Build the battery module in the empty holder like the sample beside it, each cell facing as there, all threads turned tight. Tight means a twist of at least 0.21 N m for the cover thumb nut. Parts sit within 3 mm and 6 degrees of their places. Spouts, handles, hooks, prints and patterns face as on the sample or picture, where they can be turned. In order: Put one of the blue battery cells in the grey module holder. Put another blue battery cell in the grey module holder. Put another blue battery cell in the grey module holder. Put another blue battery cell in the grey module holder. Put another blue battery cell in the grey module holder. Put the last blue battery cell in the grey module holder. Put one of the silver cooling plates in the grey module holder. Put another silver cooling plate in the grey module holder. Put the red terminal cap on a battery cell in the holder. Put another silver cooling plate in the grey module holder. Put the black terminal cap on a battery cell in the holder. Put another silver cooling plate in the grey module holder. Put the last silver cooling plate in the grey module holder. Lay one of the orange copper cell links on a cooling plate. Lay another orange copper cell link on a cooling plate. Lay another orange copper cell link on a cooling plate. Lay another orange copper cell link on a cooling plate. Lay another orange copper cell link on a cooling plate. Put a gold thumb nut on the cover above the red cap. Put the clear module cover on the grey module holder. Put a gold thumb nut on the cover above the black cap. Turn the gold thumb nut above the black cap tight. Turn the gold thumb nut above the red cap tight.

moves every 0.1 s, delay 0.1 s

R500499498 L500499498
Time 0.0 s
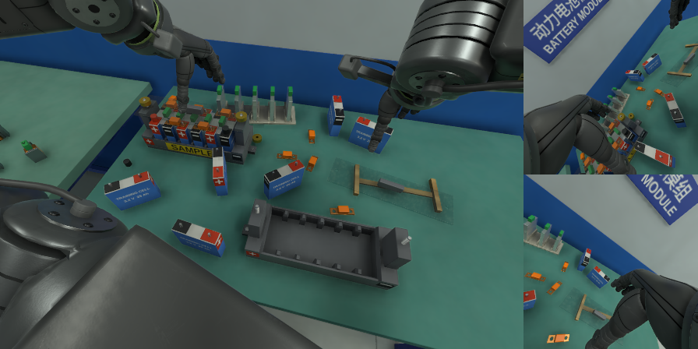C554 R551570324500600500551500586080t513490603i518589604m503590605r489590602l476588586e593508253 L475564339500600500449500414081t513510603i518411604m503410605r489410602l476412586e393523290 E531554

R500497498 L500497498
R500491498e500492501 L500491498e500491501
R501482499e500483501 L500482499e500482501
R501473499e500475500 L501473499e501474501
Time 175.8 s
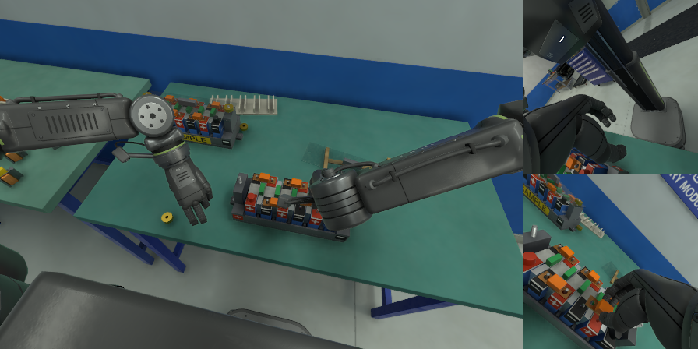C555 R531619314501600500520500598013t512526604i520552605m505552605r492536547l482535543e592538290 L465615306500600500446500584038t512486604i520435605m505436606r492466555l482468550e391556295 E512555

hold
hold
hold
hold
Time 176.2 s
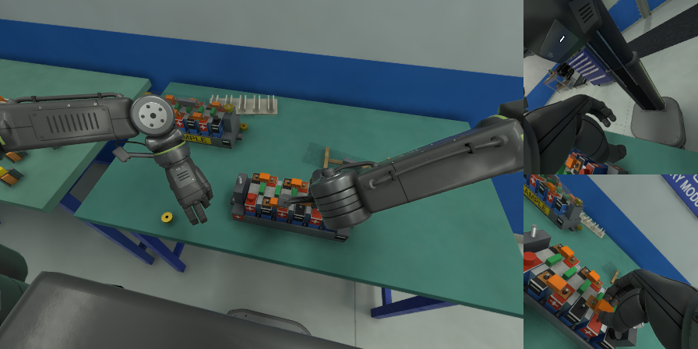C555 R531619314501600500520500598013t513526604i520552605m505552605r492536547l482535543e592538290 L465615306500600499446501584038t512486604i520435605m505436606r492466555l482468550e391556294 E512555

R499502498e497500502 L497503500500499500500
R499506498501500501500e494499503 L492507502500498500500
R498508498e492499504 L484516507500496500500
R498509498501501501500e492499504 L476523510501494500500
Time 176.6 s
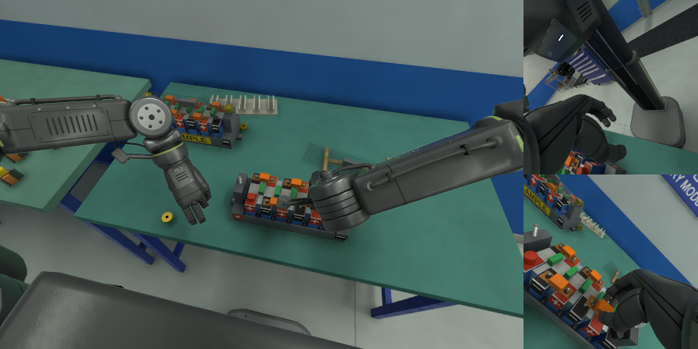C555 R530620314500600500520500598013t513526604i520552605m505552605r492536547l482535543e591538291 L463616307500600499445501583038t512486604i520435605m505436606r492466555l482468550e390556294 E512555

R498510498e492502505 L468531513501491500500
R499511498 L463535515501490500500
R500512499 L460537516500489501500
R501512499t501510497i499495499m500496498 L460538517501490501500
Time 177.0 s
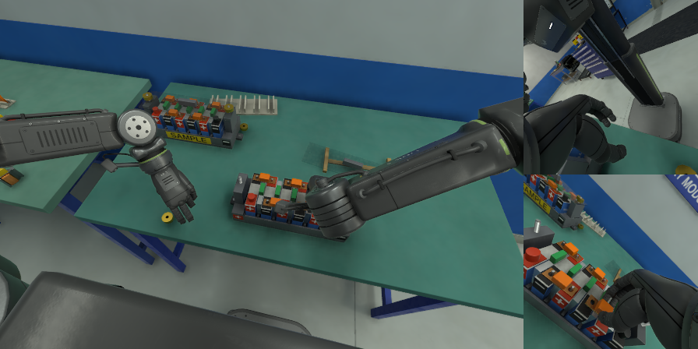C555 R530624314500600501521499598013t513526604i520552605m505552605r492536547l482535543e589539292 L452628312501600499436501577038t512486604i520435605m505436606r492466555l482468550e387558289 E512555

R501509499t500503499i500498499m500498499 L463535516501490501500
Rt500499500i500501500m500501500 L467531514501491500500
Rt500499500i500501500m500501500 L475523510501493500500
R501499498t500499500i500502500m500502500 L484515506
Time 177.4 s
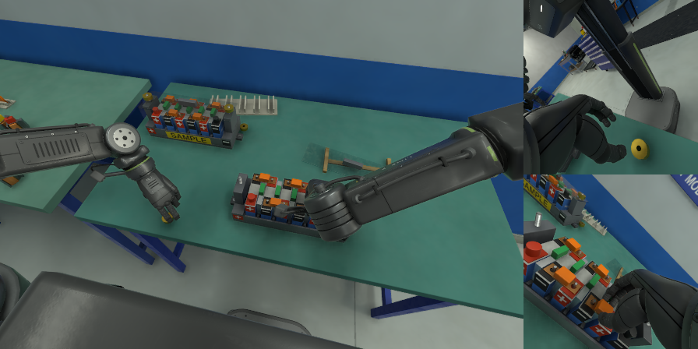C555 R530627314500600501521499598016t513524604i521553605m505553605r492536547l482535543e588542293 L439640317501600499428501569038t512486604i520435605m505436606r492466555l482468550e385560285 E512555

R501494499t500499500i500502500m500502500 L492507502501498501500
R502488500t500499500
R506479505m500502500
R512474511500501500500t500498500i500503500m500503500r500498502l500499501e512477488
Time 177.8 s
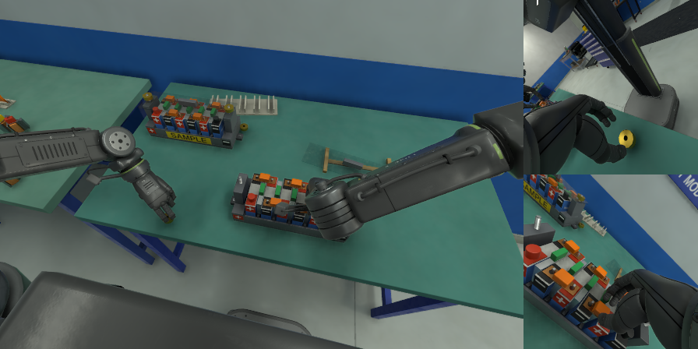C555 R530625314500600501521499598019t513523604i520555605m505555605r492536547l482535543e589541292 L436643319500600500426500567038t512486604i520435605m505436606r492466555l482468550e385561284 E512555

R521480522500503500500t500498500m500503500r500498505l500498504e516481486
R530491531500504500500t500498500r500499504l500499503e520489485
R537502539500505500500r500500503e520499487
R540507543500505500500r500500502l501499504
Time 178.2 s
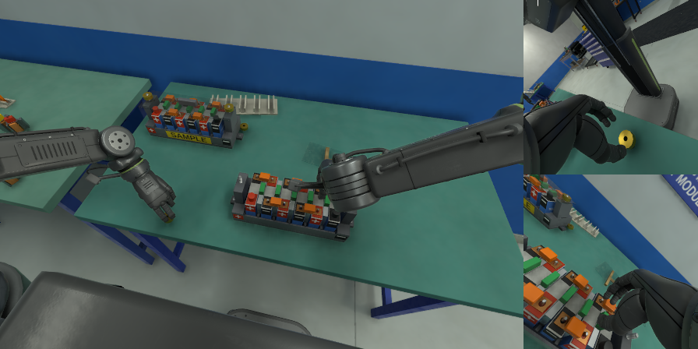C555 R537619323500600500524500597024t512521604i521558605m505558605r492534551l481534546e594534288 L436642319500600500426500567038t512486604i520435605m505436606r492466555l482468550e385561284 E512555

R541512544500506500500e519518491
R540514544501506500500i499500500r500500502e519529492
R540518543501506500500r500500502e516533494
R540521542501506500500
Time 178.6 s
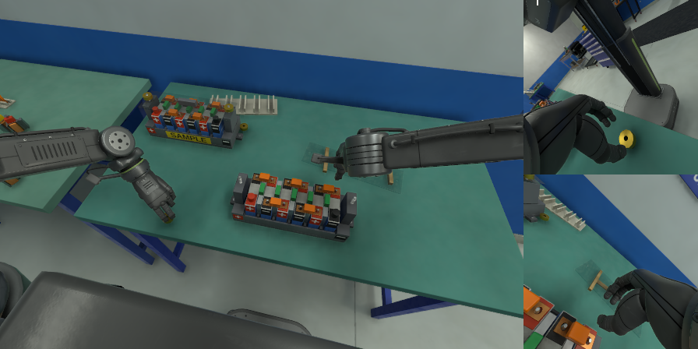C555 R551623339499600500530500595024t512521604i520558605m505558605r492534553l482532549e600539284 L436643319500600500426500567038t512486604i520435605m505436606r492466555l482468550e384561284 E512555

R540524542500505499500r500500502 L501499499
R538526541501505499500
R535525538501505499500
R531523533501505500500e493526506 Le501502501
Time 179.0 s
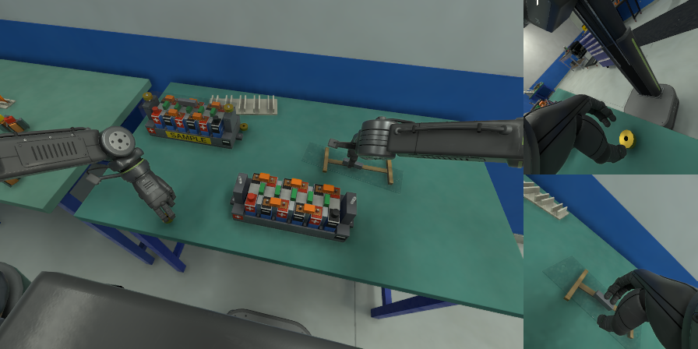C555 R564632354500600499536501593024t512521604i520558605m505558605r492534555l482532550e602548284 L436643319500600500426500567038t512486604i520435605m505436606r492466555l482468550e384561284 E512555

R524517525e494524505
R516512516501502500500e495517503 Le502499504
R508506508
hold
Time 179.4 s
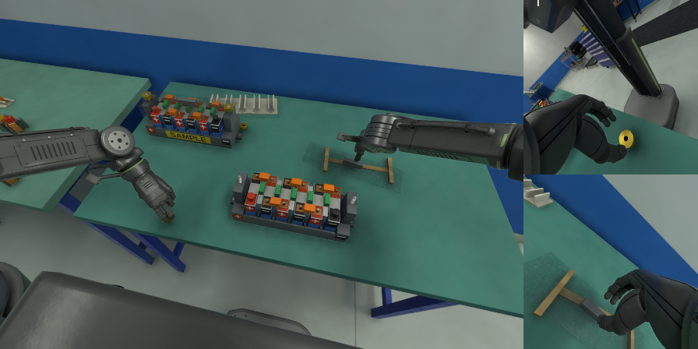C555 R572637362500600500540500592024t512521604i520558605m505558605r492534556l482532550e600555286 L436642319500600500426500567038t512486604i520435605m505436606r492466555l482468550e384561284 E512555

hold
hold
R501504499 L501504499
R501510499 L501509499
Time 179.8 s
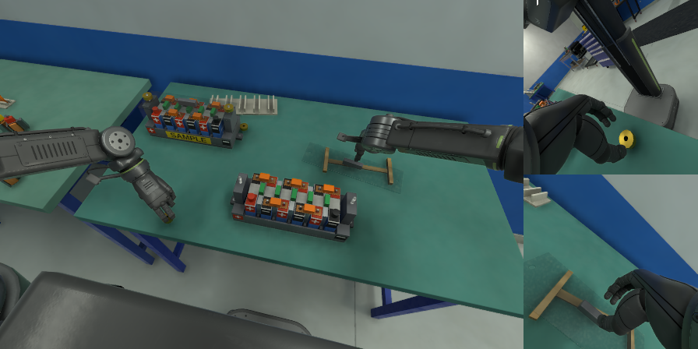C555 R572638363500600500540500592024t512521604i520558605m505558605r492534556l482532550e600556286 L436643319500600500426500567038t512486604i520435605m505436606r492466555l482468550e385561285 E512555

R501517499500501500500 L501517499499500500500
R500522499 L501522499
R500522498 L500522499
R500517498t500502500i500498500m500497500 L500517499t500497500i500503500m500503500
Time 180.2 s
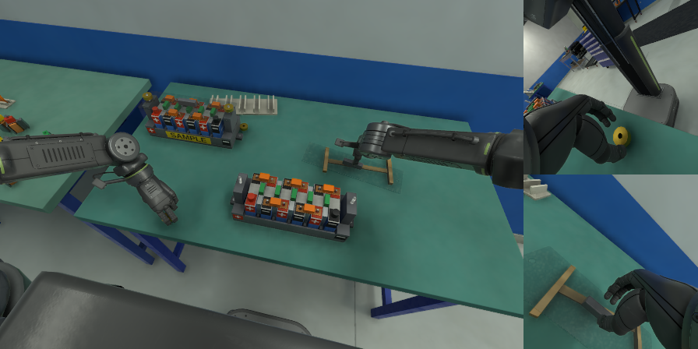C555 R572644363500600500541500591024t512521604i520558605m505558605r492534556l482532550e598559287 L436649319500600499426501567038t512486604i520435605m505436606r492466555l482468550e386563287 E512555

R501510498t500504500i500496500m500495500 L500510499t500495500i500505500m500505500
Rt500504500i500495500m500495500 Lt500495500i500505500m500506500
R500501499t500504500i500495500m500495500 Lt500495500i500505500m500506500
Rt500503500i500495500m500495500 Lt500496500i500505500m500506500
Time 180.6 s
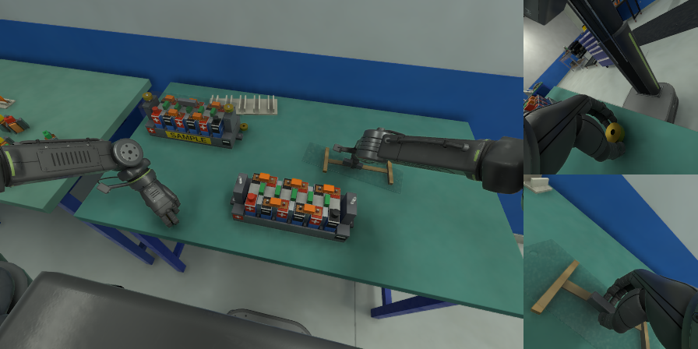C555 R573648363500600500541500591016t513525604i520554605m505553605r492534556l482532550e597563287 L436653319500600499426501567028t512481605i520440605m505441606r492466555l482468550e387565288 E512555

Rt500503500i500495500m500495500 Lt500496500i500505500m500501500
Rt500504500i500495500m501500500 Lt500501500i500503500
Rt500503499i500499499m500498499 Lt501494499m500503499
Rt501508497i499497498m500496497r500500498l500501499 Lt501489498i499504499m500506498r500500498l500499498
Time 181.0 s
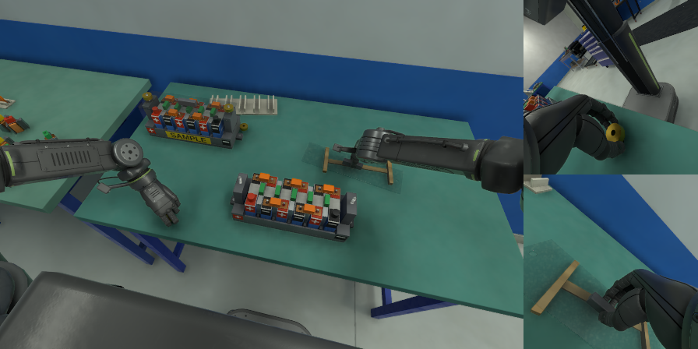C555 R572648363500600500541500591011t513526605i520550606m505551606r492534556l482532550e597563287 L436653319500600499426500567026t512481605i520443606m505443606r492466555l482468550e387565288 E512555

Rt501512496i499495498m500493497l501500498 Lt501491498i499502499m500505498l501500498
Rt501512496i499494498r500500497l501500498 L501498499t501491498i499503499r500500497l501500498
R500493498i499494498l501500498 L501493499t501490498i499504499l501500498
R499486497t501512496r500500498l500500498 L501484499i499505499m500505499r500500498l500500498
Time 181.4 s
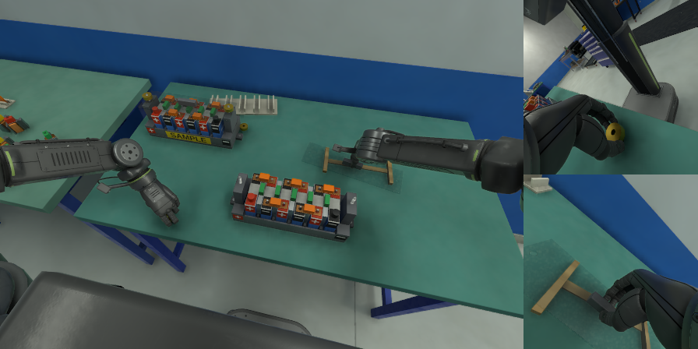C555 R572648363500600500541500591010t513527604i520550605m506550605r492534553l483533548e597563287 L436652319500600499426500567023t513479605i520443605m505444605r492466553l483467548e387565288 E512555

R494473494500499500500r500500498l500500498e505481499 L504471503500499500500r499500498l500500498
R488464488500498500500r500500498l500500498e507475498 L509460509500497500500t501490497m500506498r499500498l500500498
R476459480500497500500 L519458521500493500500r500500498
R467461473500496500500r500500498l500501498 L529462532500490500500t501488497i499506498r500500498l500499498
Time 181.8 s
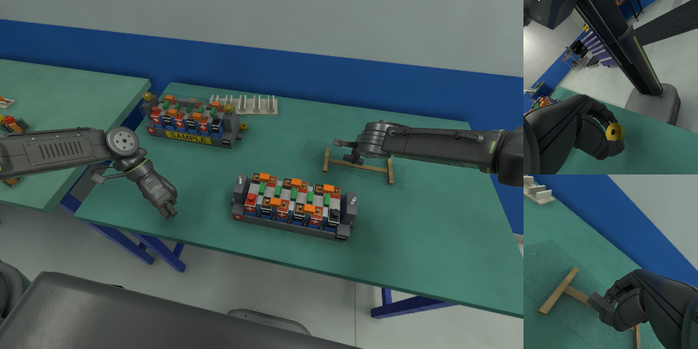C555 R570639361500600500540500592009t513528604i519550605m506550605r492534551l483533545e599557286 L438642321500600500424500565023t513479604i520443605m505444606r491466550l482467545e386562286 E512555

R461463469500496500500 L536467541500488500500t501487497i499507498m500506498r500499498
R458465468499495500500 L540469545500487500500e523495531
R457465467499495500500m499493497r500501498l500501499 L540470546500486500500r500499499l500499499e526495532
R457465466499495500500 L540470545500486500500r500499499e529493533
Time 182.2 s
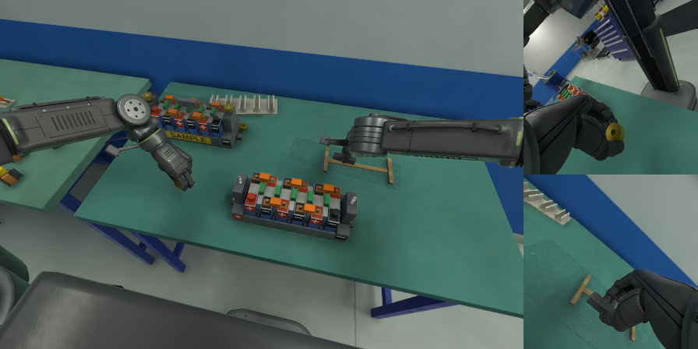C555 R556626351501600501535499594009t513528604i519550605m506550605r492534549l482534544e601550285 L450631335500600499416500554023t513479604i520443605m505444605r492465548l482466544e390560293 E512555

R456467465500495501500e490479505 L540470545501486500500
R455470464500495501500e484478508 L540471545501486500500
R453477463499494501500r499501499e475474512 L538472543501486500500
R451485463499494500500e468472515 L535474539501487500500
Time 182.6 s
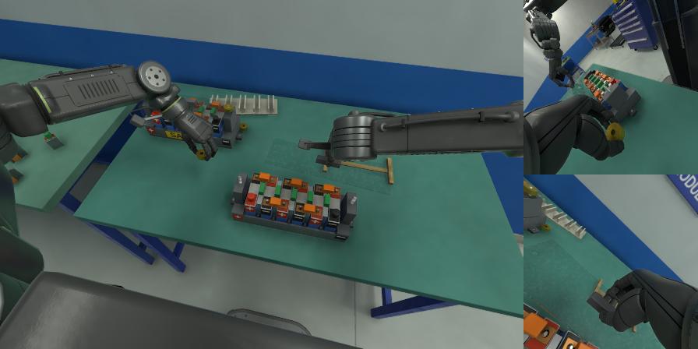C555 R541615339500600501529499596009t513528604i519550605m505550605r492534548l482535543e598542286 L463621352500600499408500539023t513479604i520443605m505444605r492465548l482465543e401558304 E512555

R453492464499494500500e460471516 L527480530501490500500
R457497467500495500500e457474515 L519486521501493500500
R469500474e466482511 L510493510
R480502482500498500500 L504496503
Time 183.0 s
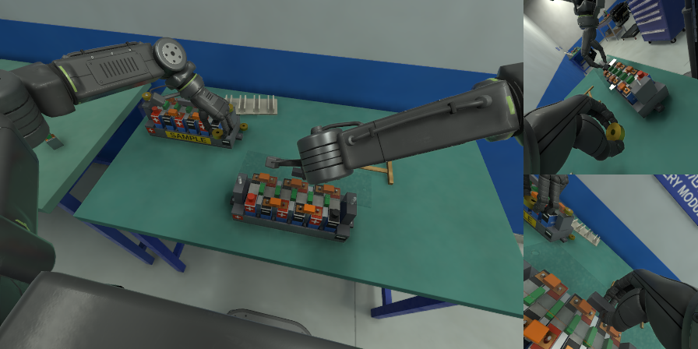C555 R525613327500600501523499597009t513528604i519550605m505550605r491535547l482535543e586532291 L472614362500600499404500528023t513479604i520443605m505444605r492465548l482465543e410556311 E512555

R491502490
R497501495499499500500
hold
hold
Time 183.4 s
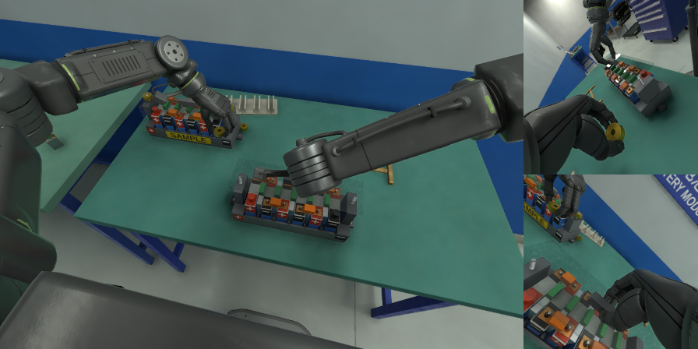C555 R521614324500600500522500598009t513528604i519550605m505550605r491535547l482535543e580531293 L473614363500600499404500528023t513479604i520443605m505444605r492465548l482465543e411556312 E512555

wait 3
R501499499
L501499498
hold
hold
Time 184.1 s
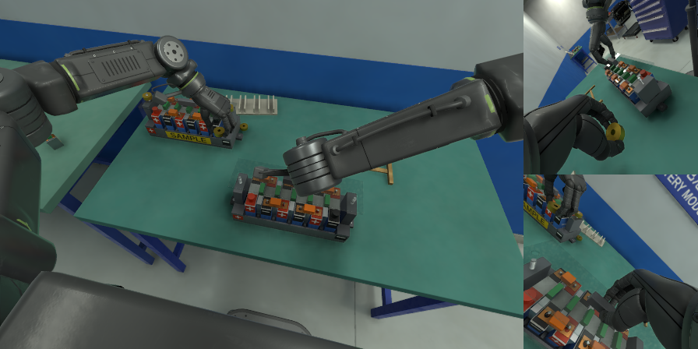C555 R521614324500600500521500598009t513528604i519550605m505550605r491535547l482535543e580530293 L473614363500600499404500528023t513479604i520443605m505444605r492465548l482465543e411556312 E512555

R502500499501499501500
R503501500502498501500
R503505500 Lt500487497i500506499r500499499l500499500
R502509500
R501514499500499500500
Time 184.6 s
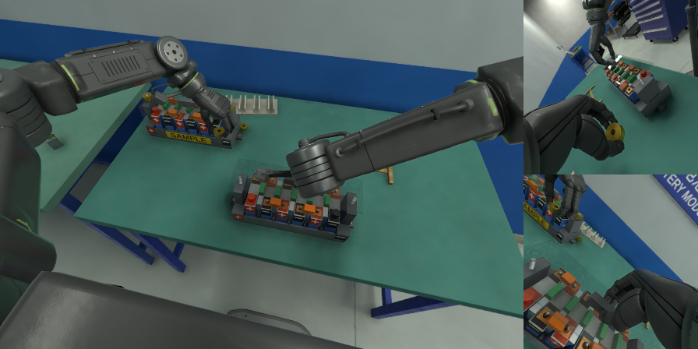C555 R522615325499600501520499598009t513528604i519550605m505550605r491535547l482535543e581531293 L473614363500600499404500528023t512479604i520443605m505444605r492464547l482465543e411556312 E512555

R501517499
R501516498
R501514498t501509497i500496498m500495498r500501500
R500510499t501503500i500499500m500499500e495506503
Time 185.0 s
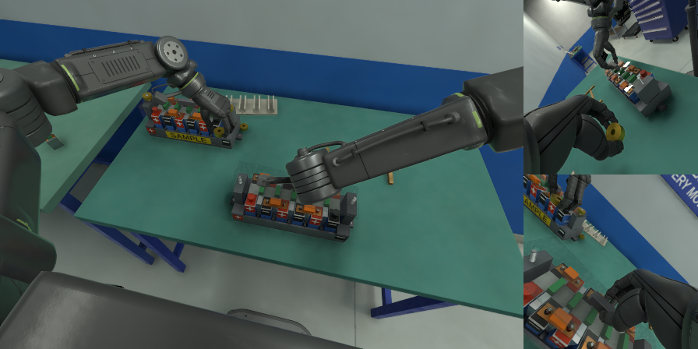C555 R522620325500600501519499598009t513528604i519550605m505549605r491535547l482535543e581535294 L473614363500600500404500528022t511478604i521443605m505444606r492464547l482465543e411556312 E512555

Rt500499500i500501500m500501500r500499500 L500499499
Rt500499500i500502500m500502500r500499500
Rt500497500i500503500m500502500
R501501499i500504501m500502500
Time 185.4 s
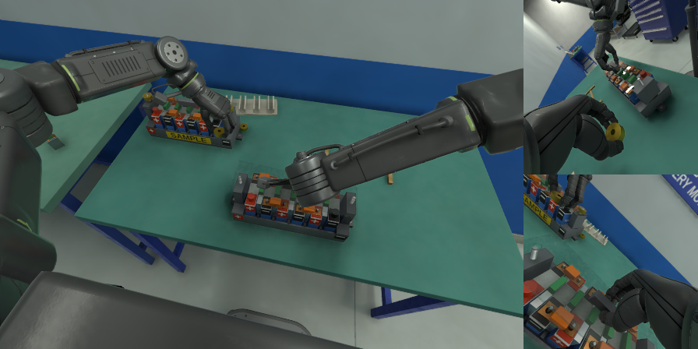C555 R522621326499600502519498598011t512527603i519550604m505551605r492535547l482535543e580536295 L473614363500600500404500528022t511478604i521443605m505444606r492464547l482465543e411556313 E512555

R501494499t501494501i500506501m500504500 Lt502488497i499506498m500507497
R502481503t501494501i500506501m500504500
R504470509501500501500i500506501 L501498498
R510473521501501502500t500499500i500502500m500503500r500500501l500498502e512484490 L505498494500498500500
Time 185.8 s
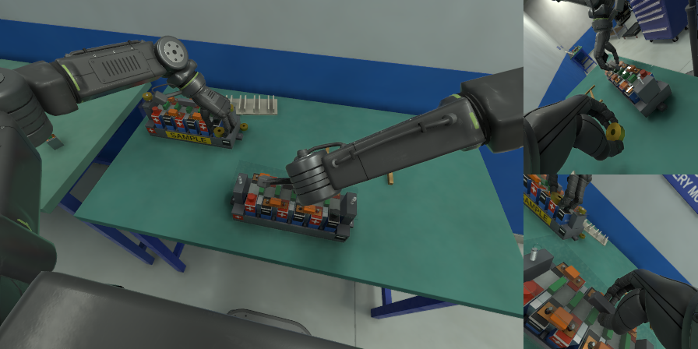C555 R522619325499600501519499598020t513523604i519555605m505555605r492535547l482535543e581534294 L473614363500600499404500528022t512479604i520443605m505444605r492464547l482465543e411556312 E512555

R515483533501501503500t500499500i500502500m500504500e512492492 L510498489500495500500
R519495545500501503500t500493500i500507500m500509500r500499505l500499504e512501495 L520499481501489500500
R521501552501500504500r500499504e510509498 L528499474501484500500
R523505555501500504500e506513501 L535499468500480500500
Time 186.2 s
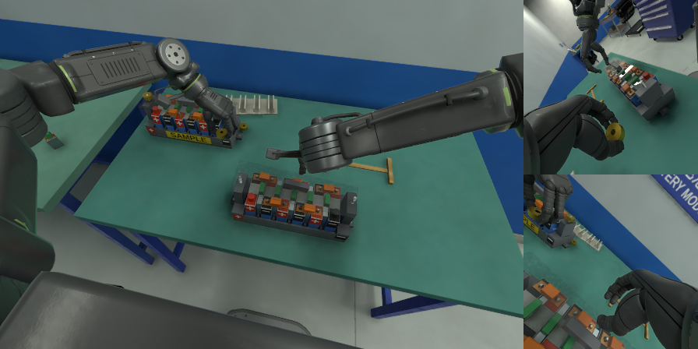C555 R526612336497600502520499598027t513520604i519559605m505560605r492534549l482533545e585530291 L476614360500600500403500522022t512479604i520443605m505444605r492464547l482465543e409555311 E512555

R523505556501500505500r500500502l500500501e503515503 L539499463500478499500
R523505556501501505500l500500501e499517505 L541498461500477499500
R523505555502501505500i501500500r500500502l501500501e496520507 L542499460500477499500
R522505552502501504500r500500502l501500501e492519508 L542499461500477499500
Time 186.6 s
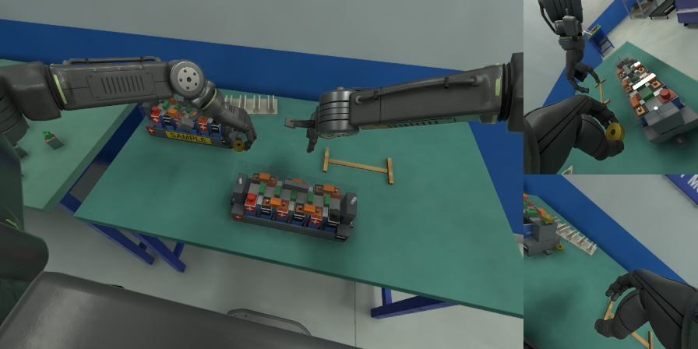C555 R533614356491600501520500598038t513514604i519564605m505565605r492534553l482533548e587535292 L488614349499600500400499497022t512479604i520443605m505444605r492464547l482465543e407551309 E512555

R520504546502501503500l500500501 L542499461500477499500t502487496m500506498e519485511
R515503535r500500502l500500502 L542499460499477499500
R510502523501500502500r500500501 L541499460499477499500
R504500511 L541498461500476499500
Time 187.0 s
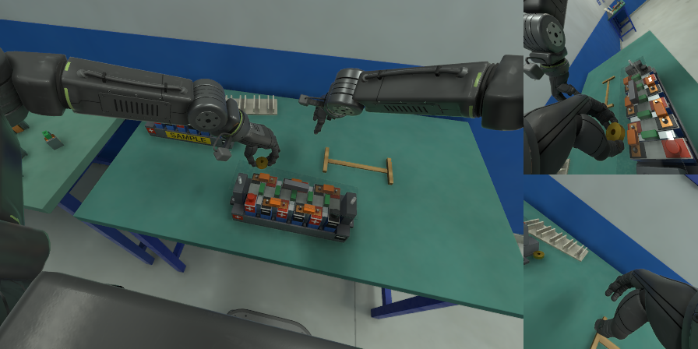C555 R540616372487599502521500598038t513514604i520564605m505565605r492534555l482533549e584540294 L503614335499600500405499470022t513479604i521443605m505444605r492464547l482465543e412545312 E512555

R502500504501500501500 L541498462500476499500
L540498465501477499500
L537498468500479499500
L529499474500484499500
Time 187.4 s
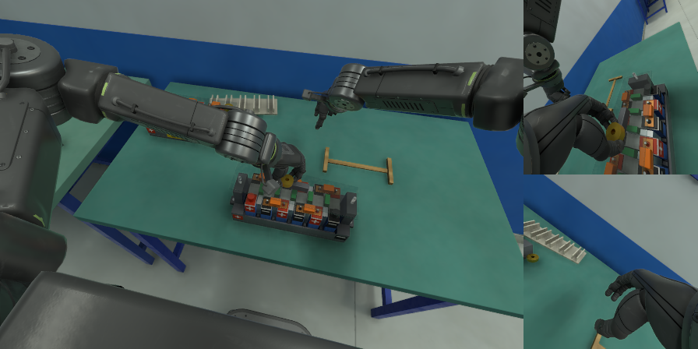C555 R541616376486599503521500598038t513514604i520564605m505565605r492534556l482533550e583542295 L517614322500600500417500445022t513478604i521443605m505444605r492464547l482465543e425550319 E512555

R500499498 L519499482500489499500e531504507
L509500489500494499500e517501503
L503499495e507500501
hold
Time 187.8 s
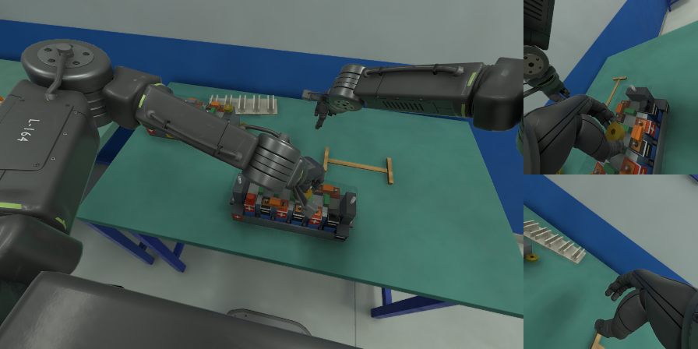C555 R540616376486599503521500598038t513514604i520564605m505565605r492534556l482533550e583542295 L525614316501600500427501432022t513478604i521443605m505444605r492464547l482465543e436552322 E512555

hold
hold
hold
hold
hold
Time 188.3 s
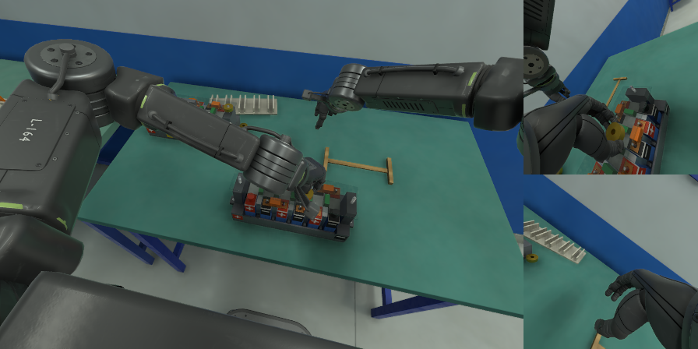C555 R541616376486599503521500598038t513514604i520564605m505565605r492534556l482533550e583542295 L525613315501600500427501432022t513478604i521443605m505444605r492464547l482465543e437552322 E512555

L499500500
hold
hold
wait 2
B502506500
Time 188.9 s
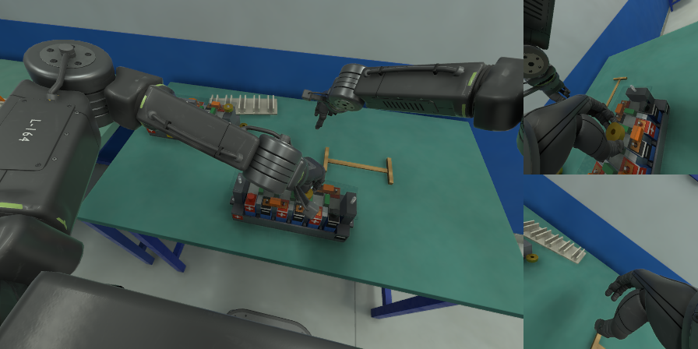C555 R541616376486599503521500598038t513514604i520564605m505565605r492534556l482533550e583542295 L525614316501600500427501432022t513478604i521443605m505444605r492464547l482465543e437552322 E512555

B506518500
B510531500
L494500502500500500500 B514542500
B517551500
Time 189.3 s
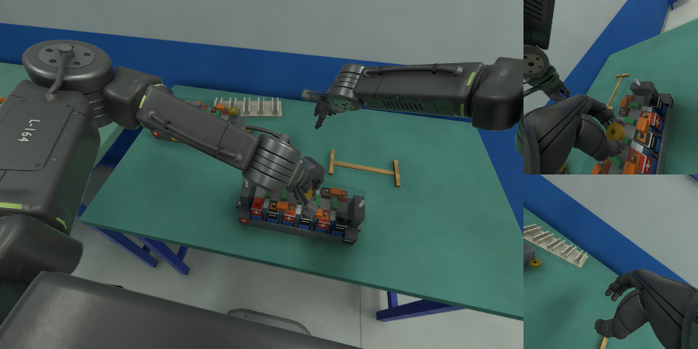C555 R539616376486599503521500598038t513514604i520564605m505565605r492534556l482533550e582542295 L524614316500600500427500432022t513478604i521443605m505444605r492464547l482465543e436553322 E512555

B519558500
B520561499
Lt502488497i499507498 B521562499
B520560500
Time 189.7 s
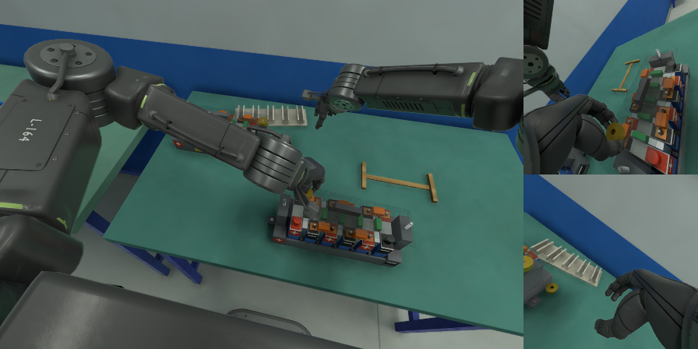C555 R541616376486599503521500598038t513514604i520564605m505565605r492534556l482533550e586542293 L525614316500600500427500432022t513478604i521443605m505444605r492464547l482465543e440552320 E512555

B518555500
B516547500
B513537500
B509525500
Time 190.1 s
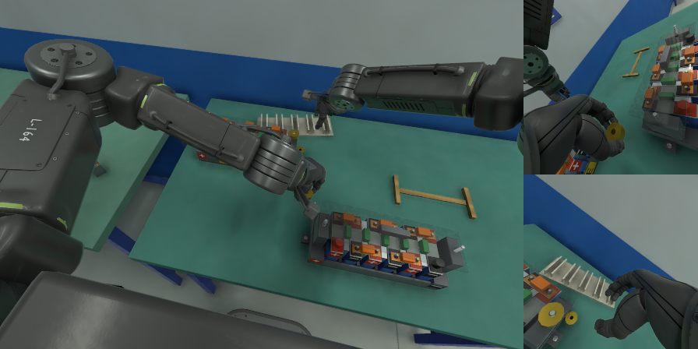C555 R541616375487599503521500598038t513514604i520564605m505565605r492534556l482533550e586542293 L525614315501600500427501432022t513479604i521443605m505444605r492464547l482465543e440552320 E512555

B504513500
hold
hold
hold
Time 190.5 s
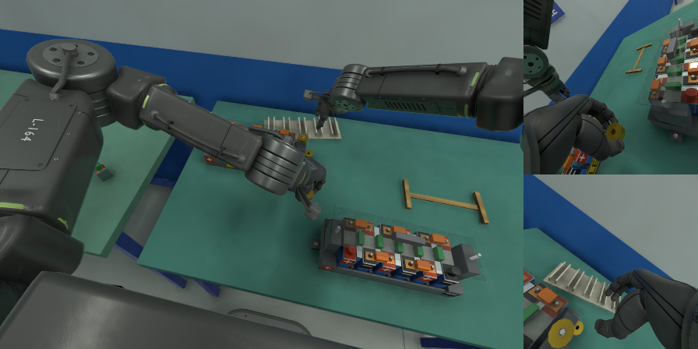C555 R541616375486599503521500598038t513514604i520564605m505565605r492534556l482533550e584542294 L525614315500600500427500432022t513479604i521443605m505444605r492464547l482465543e438552322 E512555

hold
hold
hold
hold
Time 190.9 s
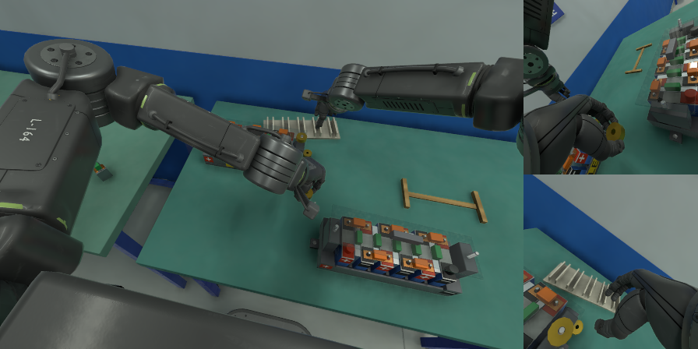C555 R541616376486599503521500598038t513514604i520564605m505565605r492534556l482533550e583542295 L525614316500600500427500432022t513479604i521443605m505444605r492464547l482465543e437552322 E512555

hold
R504499492i500499500m500499500
R508498486t500504500i500495500m500495500
R516497473500500499500
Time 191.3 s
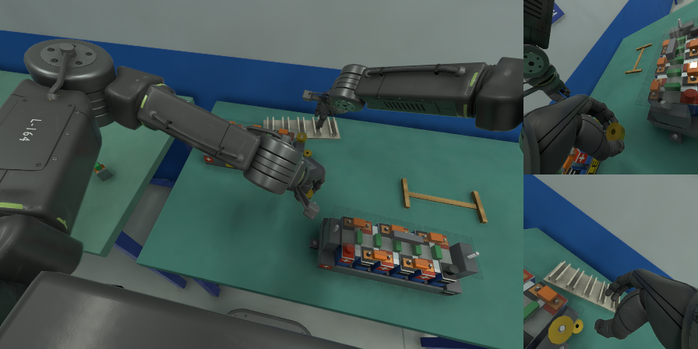C555 R541616375486599503521500598037t513514604i520564605m505564605r492534556l482533550e583542295 L525614316500600500427500432022t513479604i521443605m505444605r492464547l482465543e437552322 E512555

R524496461499500499500t500504500i500495500m500495500
R531495450t500503500e545495472
R535495445499500499500t499500500m500499500e549497465
R536495443499500499500t500505499i499497499m500497499r500500499l500500499
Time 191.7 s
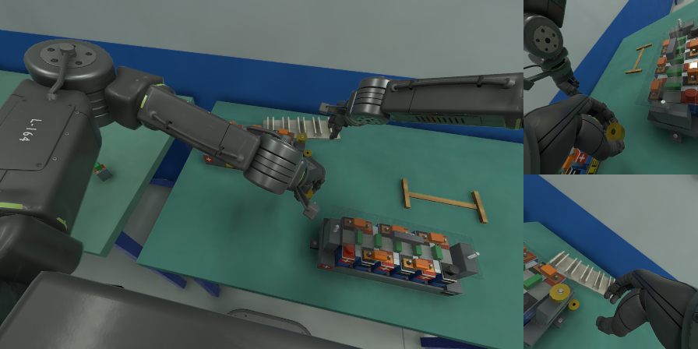C555 R548615364487599503521500598028t513518604i520558605m505559605r492534556l482533550e595539288 L525614315500600500427500432022t513479604i521443605m505444605r492464547l482465543e437552322 E512555

R536495442498500499500t500499500i499500500m499500500r500501500l501500500
R535495442498500499500t500504500i500498500m500498500r500500499l500500499e545505452
R535495441498500498500t500500501i500501501m500501501r500500501l500500501
R536495441t500503500i500499500m500499500r500499500l500500499
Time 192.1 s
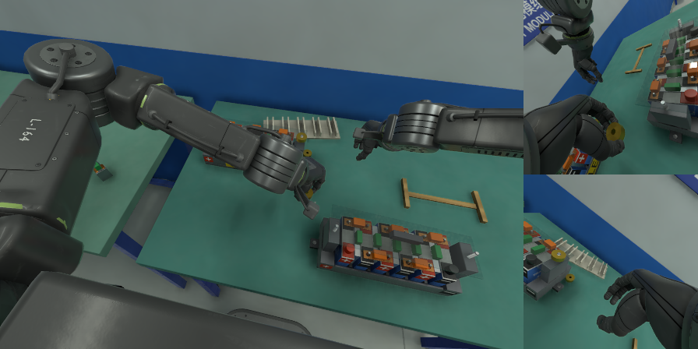C555 R562613342488599502521500598024t513521604i520557605m505557605r492534555l482533550e611538273 L525614316500600500427500432022t513479604i521443605m505444605r492464547l482465543e437552322 E512555

R536495441498500498500t500499500i500501500m500501500l500500501e535514438
R536495442i500501500
R535496443498501498500
R534496445r500501500e519522427
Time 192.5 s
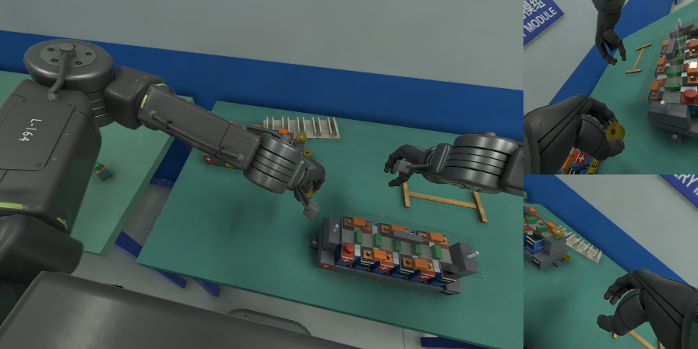C555 R575611322490600502522501598024t513521604i520558605m505558605r492533555l482533550e625543251 L525614316500600500427500432022t513479604i521443605m505444605r492464547l482465543e436552322 E512555

R530496450e512523430
R524497460498500499500
R516497472l500500499
R508499485
